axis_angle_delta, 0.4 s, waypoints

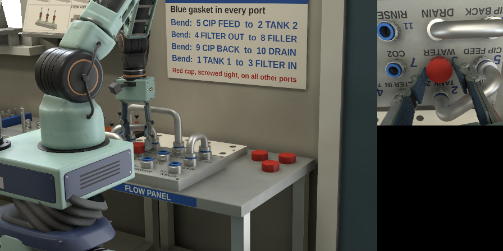R 439 159 71, 0 0 -100, -22 97 0, 52. Base. Camera -890 -911 527, 81 54 -24, 55 -83 -2

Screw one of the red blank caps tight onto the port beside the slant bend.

position: 0.0 0.0 0.0; rotation: 0.29 -0.31 -0.90 0.4; gripper: 3.9
